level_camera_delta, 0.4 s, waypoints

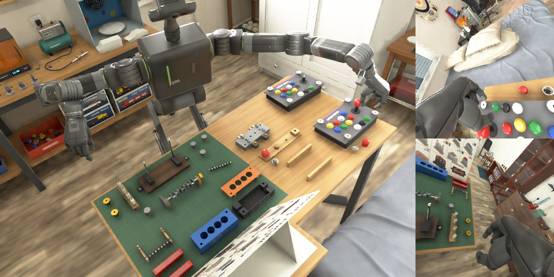R -488 742 718, 0 100 0, 13 0 -99, 19, tips 14 23 124, 15 71 126, 6 43 74, -10 41 66, -22 39 60. L 556 801 929, -5 99 11, -93 -9 35, 19, tips 15 -23 124, 15 -70 126, 6 -44 74, -10 -40 66, -21 -39 60. Base. Camera 1735, -7 70 71, 99 10 0

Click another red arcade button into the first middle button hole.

R500501499500500500499t500501500i500499501m500500500r500500499l500501500 L484539423492480495500t500500500i500500499m500500500l500500500 B500500500
